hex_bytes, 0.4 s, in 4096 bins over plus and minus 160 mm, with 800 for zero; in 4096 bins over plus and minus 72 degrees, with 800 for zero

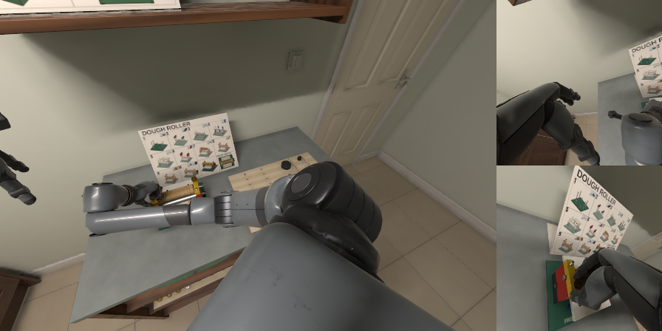R -381 580 349, -1 100 0, 29 1 96, 19, tips 16 30 123, 25 65 125, 6 66 124, -13 42 57. L -476 280 210, 0 100 0, 80 0 -61, 96, tips 17 13 122, 29 -106 123, 6 -107 125, -18 -107 121. Base. Head -53 47. Camera 710, 0 73 68, 100 0 0

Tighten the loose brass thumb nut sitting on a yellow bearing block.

7EF80280180B7F92F2B9D8067C480480283780580082B806800800800800800800800800800000800800800800800800800800800800800800800800800800800
